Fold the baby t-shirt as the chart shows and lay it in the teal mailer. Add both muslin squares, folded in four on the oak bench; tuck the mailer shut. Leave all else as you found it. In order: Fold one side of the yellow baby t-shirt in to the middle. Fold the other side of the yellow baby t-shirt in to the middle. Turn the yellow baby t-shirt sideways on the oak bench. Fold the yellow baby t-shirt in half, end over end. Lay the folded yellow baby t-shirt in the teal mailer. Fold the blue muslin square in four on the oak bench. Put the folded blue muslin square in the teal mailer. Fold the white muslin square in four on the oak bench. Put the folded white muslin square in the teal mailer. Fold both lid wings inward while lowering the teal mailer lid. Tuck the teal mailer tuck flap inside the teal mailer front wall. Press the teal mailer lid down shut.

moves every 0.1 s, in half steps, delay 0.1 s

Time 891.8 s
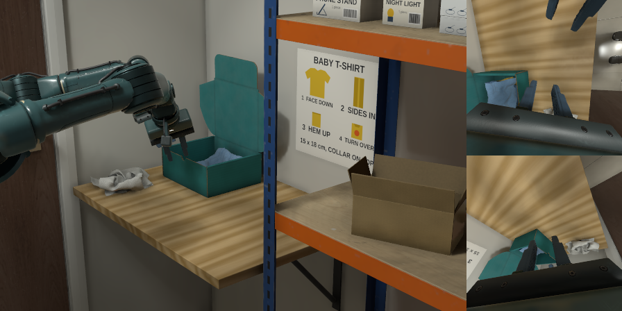C518 R462637681514587548405525483031e450569582 L454637707530595498410528467030e364598696

L498524479491484496500e491540492
L497528475487478493500e487548491
L494532476483472491500e480558490
L489534482482464490500e474566485
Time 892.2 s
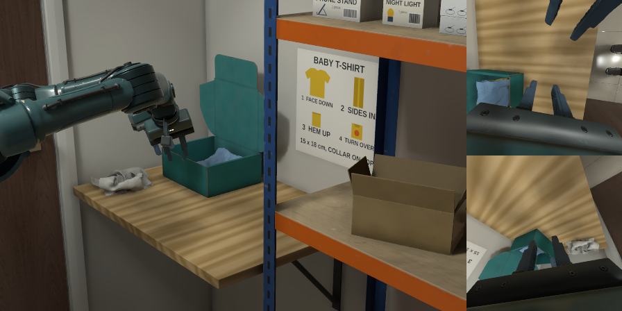C518 R462637681514587548405525483031e450569582 L453643701536593494418528450030e361608694

L482534486480458490500e469570482
L474532495478452490500e462574476
L464532509476446487500e454576473
L453530523476440487500e447574469
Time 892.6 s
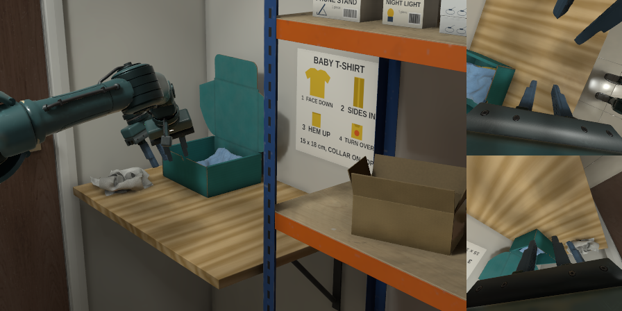C518 R462637681514587548405525483031e450569582 L449649700544589493440524424030e352624689

L442530538478434490500e441568466
L430530547480432490500e440564464
L418528555482430490500e436558461
L407526561483430493500e436550461
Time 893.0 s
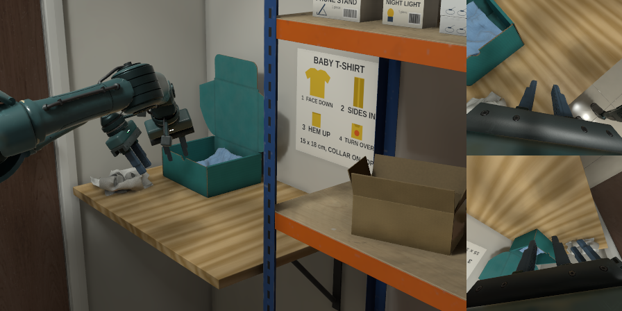C518 R462637681514587548405525483031e450569582 L435656709553585503486513402030e338638681

L402522563487434493500e438540463
L401520558491438494500e440534464
L404516553493444495500e445526467
L412512544495452495500e452520472
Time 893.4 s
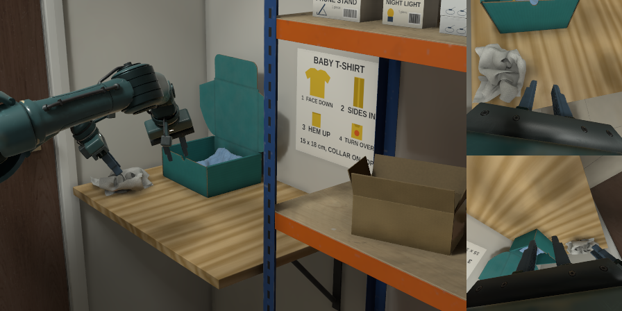C518 R462637681514587548405525483031e450569582 L414660722552583522535503406030e325646673

L426506535498462498500e463514479
L444504524500472500500
L467502514500482500500
L486502508
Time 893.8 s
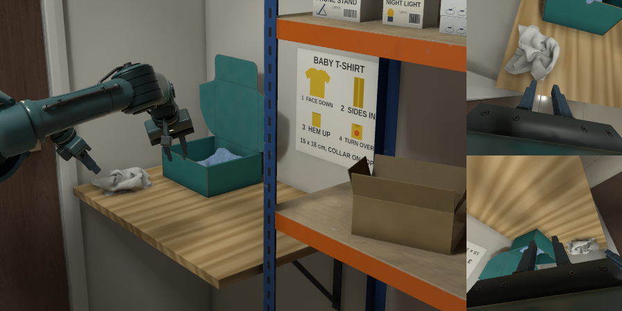C518 R462637681514587548405525483031e450569582 L399661729546582534558500419030e319648670

hold
L500500500
hold
L500500498500500500510
L502498500498496500500
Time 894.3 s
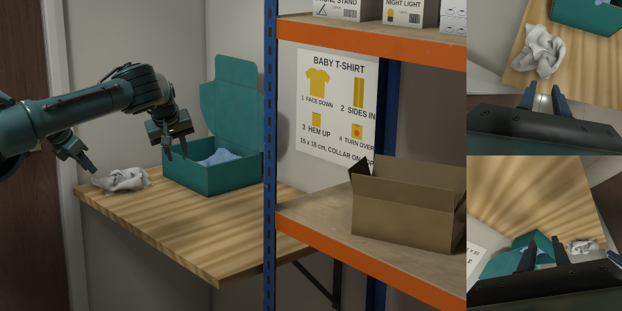C518 R462637681514587548405525483031e450569582 L398661730546582534560500420031e319648670

L506496503496490499500
L507494507492482498500
L507492507490476500500
L506490509490472500500
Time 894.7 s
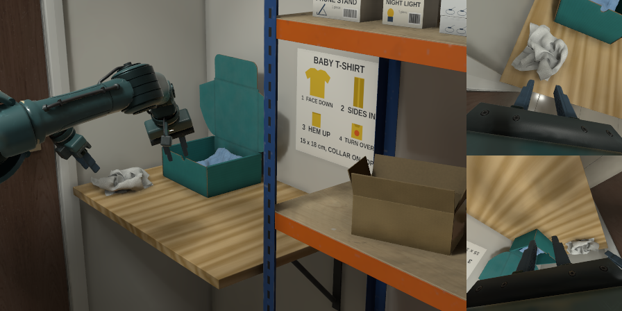C518 R462637681514587548405525483031e450569582 L399660731542584535569496428040e323648670

L506492509490472500500
L506494509490472500500
L506494509490472500500
L504496509490472500500
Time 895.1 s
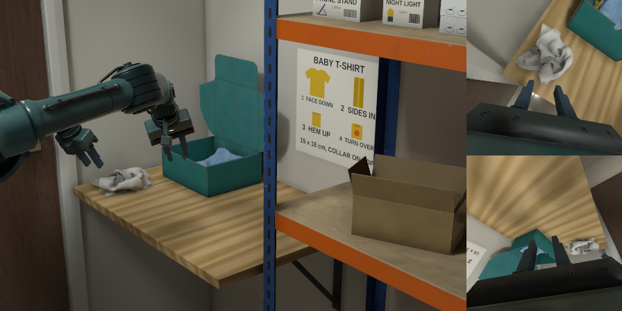C518 R462637681514587548405525483031e450569582 L400659733534587537583491445040e331647671

L504496509490472500500
L504498509490472500500
L504496509490472500500
L502498509490472500500
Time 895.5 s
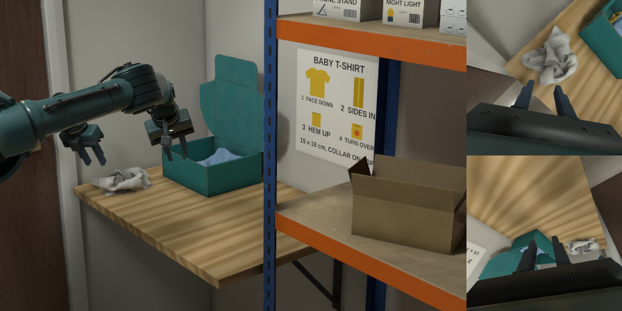C518 R462637681514587548405525483031e450569582 L401658735526589536593487465040e338645671

L503500507490472500500
L503500507490472500500
L502500509490472500500
L500500508494472501500
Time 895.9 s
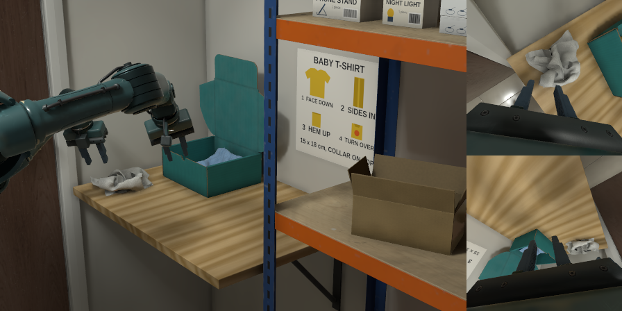C518 R462637681514587548405525483031e450569582 L402658737518592534598485487040e345643672

L500500510498472502500
L500502510502472502500
L500502510501470504500
L498504510501470504500
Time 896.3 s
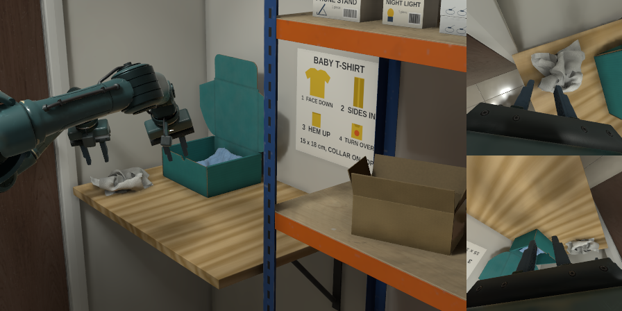C518 R462637681514587548405525483031e450569582 L402658739509593536599487509040e349641672

L496504511500472502500
L496506511500472502500
L496506511501470504500
L496508511501470504500
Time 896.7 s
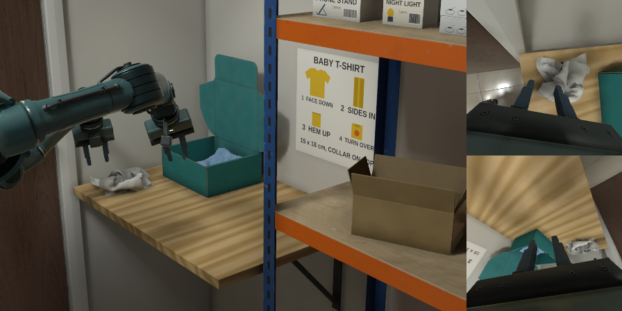C518 R462637681514587548405525483031e450569582 L401659742498593537595490531040e354639672

L495508513500470502500
L493510515500470502500
L491510515502472502500
L491512515501472504500
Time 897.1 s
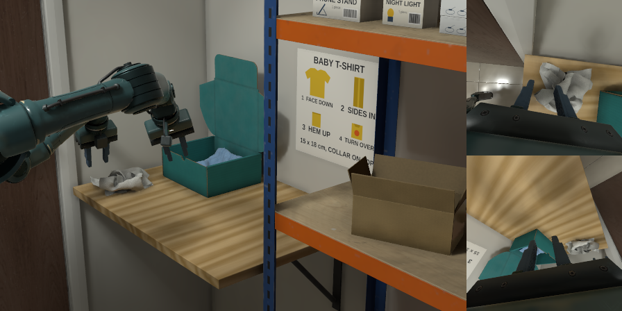C518 R462637681514587548405525483031e450569582 L399661745488592536586491551040e357636673

L491514517499472504500
L490522518500476502500
L487532524502484500500
L487540524502492500500
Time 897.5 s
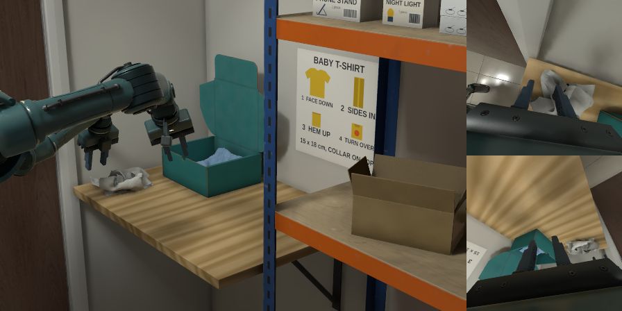C518 R462637681514587548405525483031e450569582 L397666749480592533575493565040e360633676

L488542522500498500500
L491530515
hold
hold
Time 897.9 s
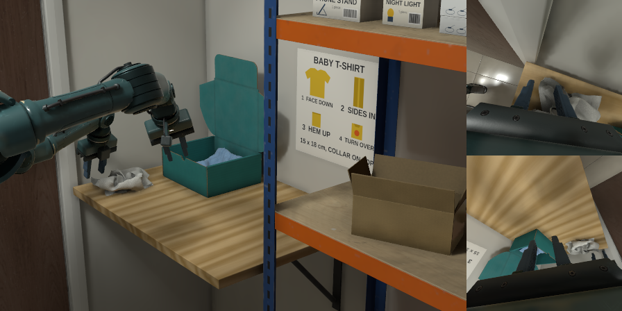C518 R462637681514587548405525483031e450569582 L395673752480592533575493566040e359632677

hold
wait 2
L500500502
L499504504
L497506507
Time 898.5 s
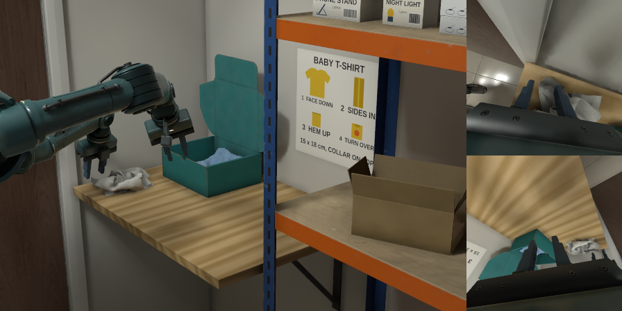C518 R462637681514587548405525483031e450569582 L395673753480592533575493566040e359632677

L497508507
L497508507
L497510506
L497510506
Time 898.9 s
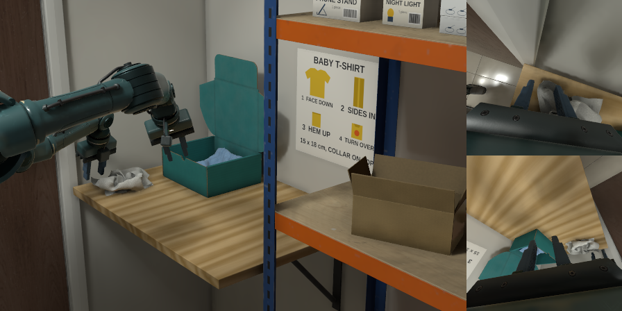C518 R462637681514587548405525483031e450569582 L395675754480592533575493566040e358632678

L497510506
L497510506
L497510504
L497510504
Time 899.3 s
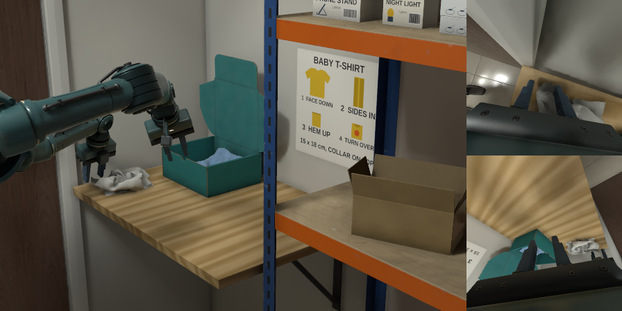C518 R462637681514587548405525483031e450569582 L394677755480592533575493566040e358631679

L498512502
L498512502
L500510502
L500508502
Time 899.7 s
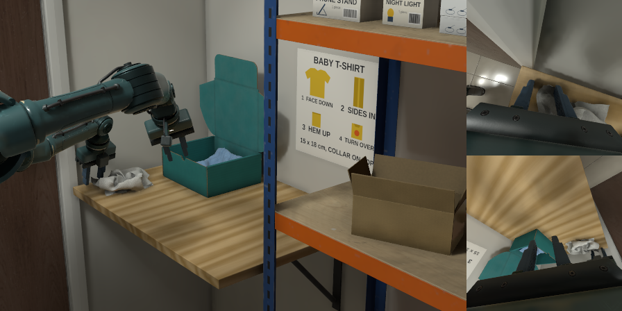C518 R462637681514587548405525483031e450569582 L394679756480592533575493566040e358631679

hold
hold
hold
hold
L500500500502500500493
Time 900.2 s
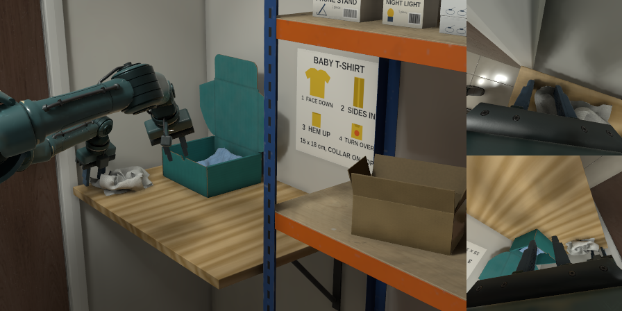C518 R462637681514587548405525483031e450569582 L394680756480592533575493566040e358631679

hold
L500500500500500500493
L500500500500500500493
L500500500500500500493
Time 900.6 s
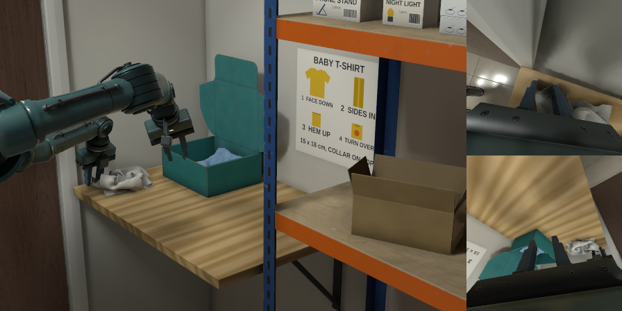C518 R462637681514587548405525483031e450569582 L394680756480592534575492566026e358631679

L500500500500500500493
L500500500500500500493
L500500500500500500493
L500500500500500500494
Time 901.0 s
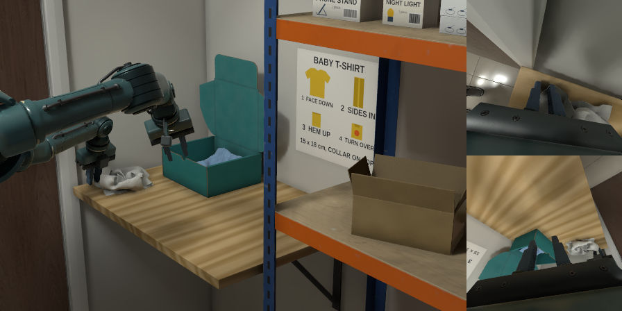C518 R462637681514587548405525483031e450569582 L394680756480592534575492566012e358631679

L500500500500500500495
L500500500500500500497
hold
L500500500500500500497
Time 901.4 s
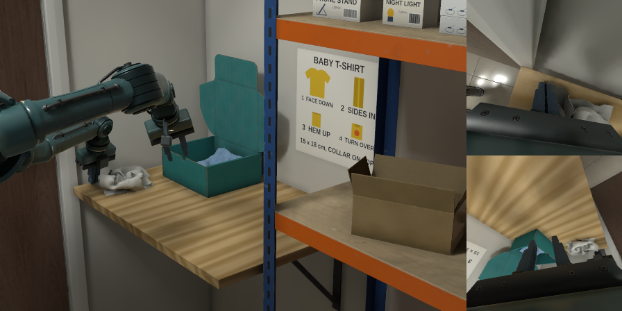C518 R462637681514587548405525483031e450569582 L394680756480592534575492566002e358631679

hold
hold
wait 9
R499500494498496498540 L505480495498506500500
R498498489497492493540 L510460490496512497500
